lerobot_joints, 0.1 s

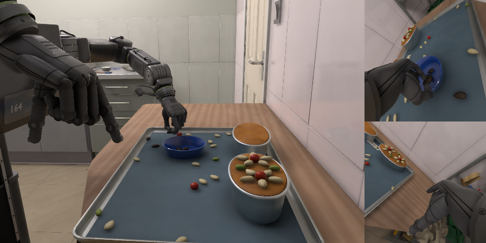R joints 116 87 -94 132 83 -76 39, 419 -308 1166, 0 0 -100, 99 13 0, 61, tips 12 -11 103, 13 89 104, 5 36 62, -8 33 55, -18 33 50. L joints 91 84 -109 131 75 -40 5, 401 248 980, 0 1 -100, -71 70 1, 4, tips 15 -26 90, 16 -49 91, 6 -37 55, -8 -33 50, -18 -34 44. Torso joints 781. Base. Camera 607 -600 1273, -19 94 -28, 98 19 -2
{"right_j1.pos": 116.4, "right_j2.pos": 87.5, "right_j3.pos": -94.5, "right_j4.pos": 131.7, "right_j5.pos": 82.7, "right_j6.pos": -76.1, "right_j7.pos": 38.7, "right_grip.pos": 75, "right_thumb_x.pos": 12.5, "right_thumb_y.pos": -10.6, "right_thumb_z.pos": 103.1, "right_index_x.pos": 13.1, "right_index_y.pos": 89.1, "right_index_z.pos": 103.8, "right_middle_x.pos": 5.2, "right_middle_y.pos": 36.3, "right_middle_z.pos": 62.0, "right_ring_x.pos": -8.2, "right_ring_y.pos": 33.2, "right_ring_z.pos": 55.1, "right_little_x.pos": -18.1, "right_little_y.pos": 33.1, "right_little_z.pos": 49.6, "left_j1.pos": 91.4, "left_j2.pos": 84.2, "left_j3.pos": -109.3, "left_j4.pos": 130.6, "left_j5.pos": 74.9, "left_j6.pos": -39.9, "left_j7.pos": 5.1, "left_grip.pos": 5, "left_thumb_x.pos": 15.0, "left_thumb_y.pos": -26.4, "left_thumb_z.pos": 90.0, "left_index_x.pos": 15.7, "left_index_y.pos": -49.0, "left_index_z.pos": 91.4, "left_middle_x.pos": 5.7, "left_middle_y.pos": -36.9, "left_middle_z.pos": 54.8, "left_ring_x.pos": -8.4, "left_ring_y.pos": -33.5, "left_ring_z.pos": 50.0, "left_little_x.pos": -18.1, "left_little_y.pos": -33.9, "left_little_z.pos": 44.3, "t1.pos": 780.5, "forward.pos": 0.0, "left.pos": 0.0, "turn_left.pos": 0.0}

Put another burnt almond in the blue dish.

{"right_j1.pos": 116.4, "right_j2.pos": 87.6, "right_j3.pos": -94.5, "right_j4.pos": 131.8, "right_j5.pos": 82.7, "right_j6.pos": -76.0, "right_j7.pos": 38.8, "right_grip.pos": 75, "right_thumb_x.pos": 12.5, "right_thumb_y.pos": -10.1, "right_thumb_z.pos": 103.5, "right_index_x.pos": 13.3, "right_index_y.pos": 88.5, "right_index_z.pos": 103.9, "right_middle_x.pos": 5.2, "right_middle_y.pos": 36.3, "right_middle_z.pos": 62.2, "right_ring_x.pos": -8.2, "right_ring_y.pos": 33.3, "right_ring_z.pos": 55.2, "right_little_x.pos": -18.3, "right_little_y.pos": 33.1, "right_little_z.pos": 49.2, "left_j1.pos": 91.5, "left_j2.pos": 75.6, "left_j3.pos": -109.6, "left_j4.pos": 126.9, "left_j5.pos": 79.2, "left_j6.pos": -37.9, "left_j7.pos": -0.4, "left_grip.pos": 0, "left_thumb_x.pos": 15.5, "left_thumb_y.pos": -29.9, "left_thumb_z.pos": 88.4, "left_index_x.pos": 16.1, "left_index_y.pos": -45.9, "left_index_z.pos": 89.4, "left_middle_x.pos": 5.7, "left_middle_y.pos": -37.7, "left_middle_z.pos": 54.1, "left_ring_x.pos": -8.4, "left_ring_y.pos": -34.3, "left_ring_z.pos": 49.4, "left_little_x.pos": -17.8, "left_little_y.pos": -33.8, "left_little_z.pos": 44.3, "t1.pos": 781.0, "forward.pos": -0.2, "left.pos": -0.1, "turn_left.pos": 0.0}
